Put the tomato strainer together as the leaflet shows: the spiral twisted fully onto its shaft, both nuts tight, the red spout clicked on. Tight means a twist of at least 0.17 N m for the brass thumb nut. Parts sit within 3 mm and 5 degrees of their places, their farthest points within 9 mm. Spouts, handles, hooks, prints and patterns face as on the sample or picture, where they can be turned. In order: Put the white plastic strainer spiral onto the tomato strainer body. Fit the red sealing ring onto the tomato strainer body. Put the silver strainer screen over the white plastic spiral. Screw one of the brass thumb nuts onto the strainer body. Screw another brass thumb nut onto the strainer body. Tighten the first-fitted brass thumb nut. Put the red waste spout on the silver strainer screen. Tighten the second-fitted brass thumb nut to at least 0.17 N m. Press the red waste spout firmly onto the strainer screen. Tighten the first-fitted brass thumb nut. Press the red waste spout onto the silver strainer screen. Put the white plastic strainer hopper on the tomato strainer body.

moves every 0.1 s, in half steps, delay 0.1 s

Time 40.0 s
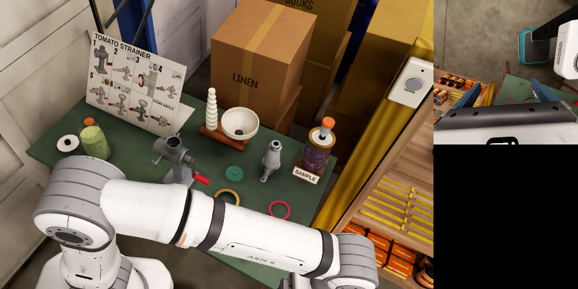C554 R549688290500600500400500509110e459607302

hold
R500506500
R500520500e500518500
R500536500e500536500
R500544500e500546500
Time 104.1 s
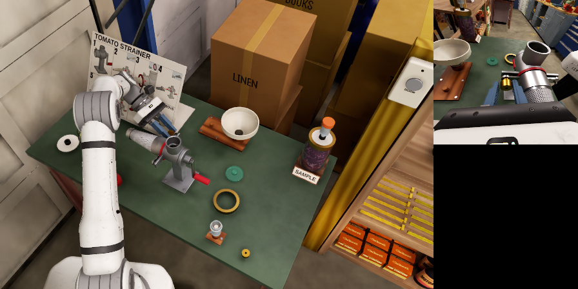C554 R465748436569551449453478414028e432663389

R497490492
R501454502
R505450508
R505470511
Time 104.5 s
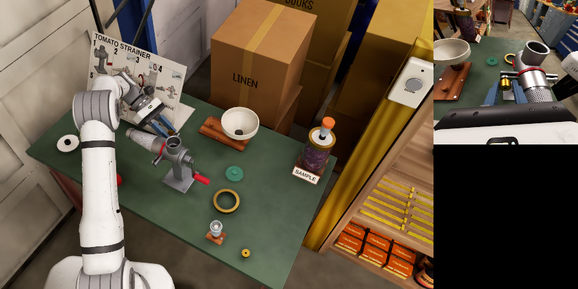C554 R465745436569552450454478414028e432662389

R502508506
R499544498
R496550491
R495528489
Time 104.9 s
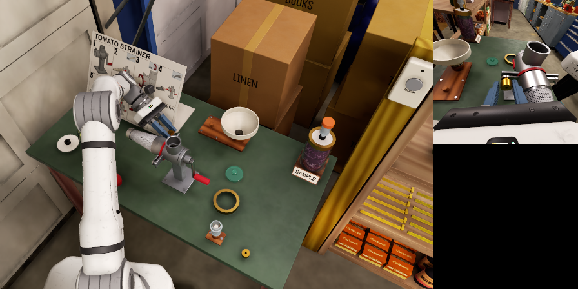C554 R465748436569551449453478414028e432663389

R497492492
R501454502
R504450509
R505468511
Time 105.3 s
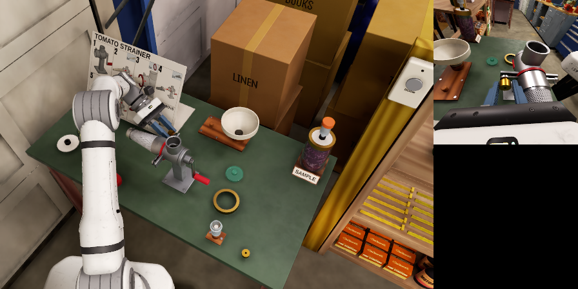C554 R465745436569552450454478414028e432662389

R502508506
R499544498
R495550489
R495530489
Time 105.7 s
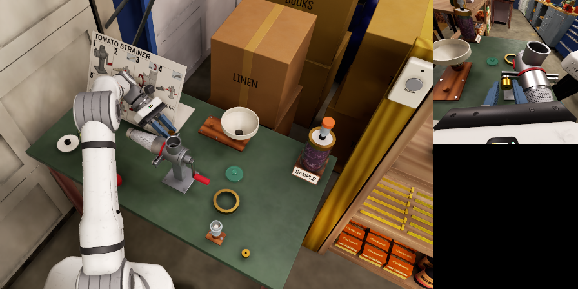C554 R465748436569551449453478414028e432663389

R497492492
R501454502
R505448508
R505470511
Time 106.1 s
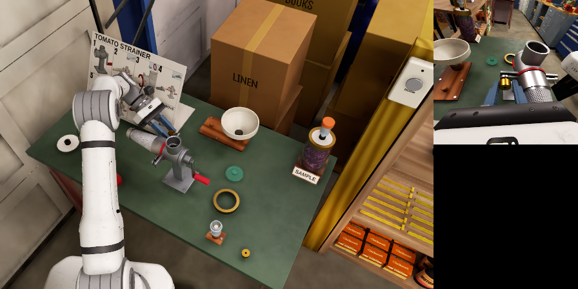C554 R465745436569552450454478414028e432662389

R502508506
R499544498
R497550492
R501532497
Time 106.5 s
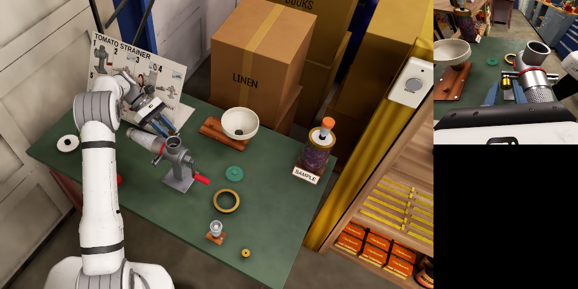C554 R465748436569551449453478414028e432663389

R501510502
hold
hold
R498500497
R496494491
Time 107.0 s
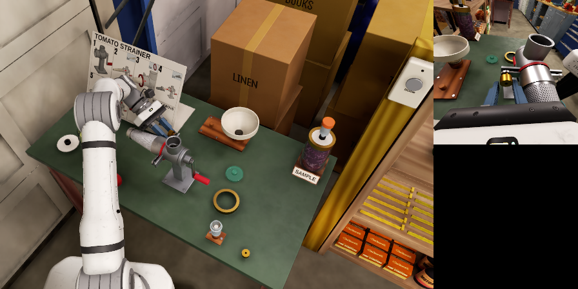C554 R465750435569552449453478414028e432665390

R498468497
R503446505
R507456510
R504486509
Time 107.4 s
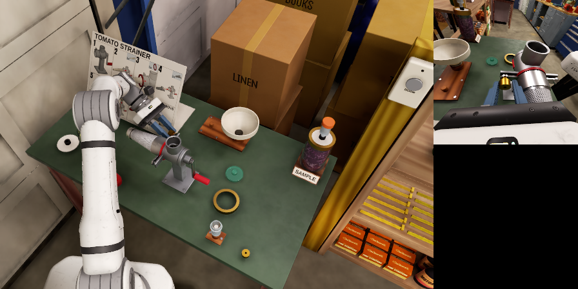C554 R465745436569552450454478414028e432662388

R499526503
R496552493
R495542489
R496512491
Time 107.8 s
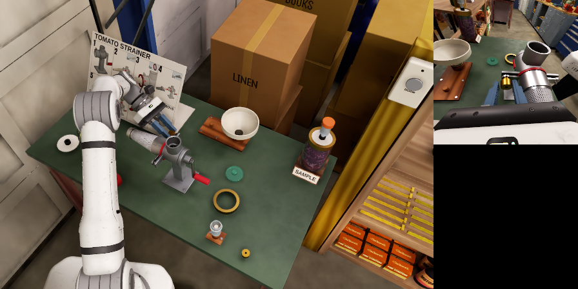C554 R465748436569551449453478414028e432664390

R498470497
R503448505
R505456511
R505484511
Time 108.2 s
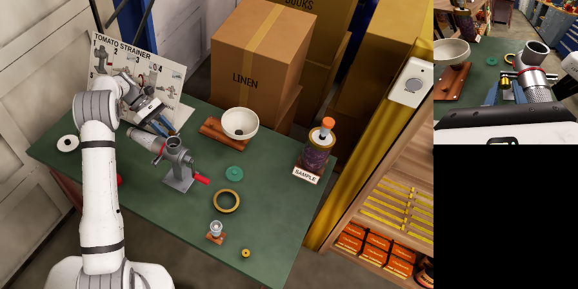C554 R465745436569552450454478414028e432662388

R502512506
R501526497
R501520497
R501510502
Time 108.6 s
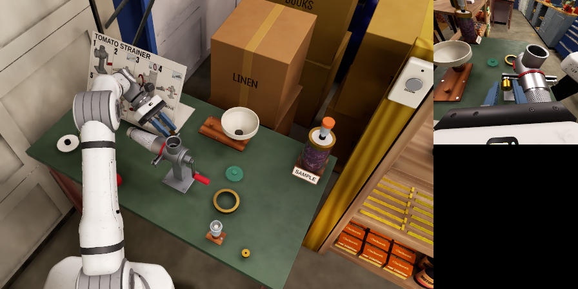C554 R465745436569552449453478414028e433663389

hold
hold
R495498508503500501503
R490490514503500501514
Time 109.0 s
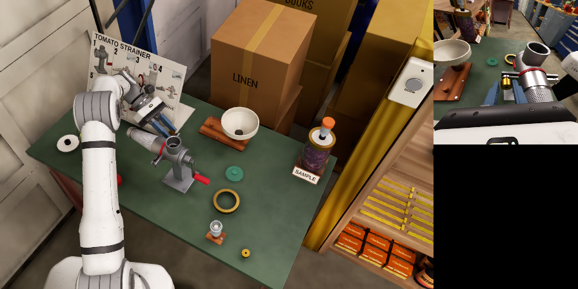C554 R465746436569551449453478414028e433663389

R490472521503500505500
R499456520508500512500
R528440518516502521500
R553434511523502528500
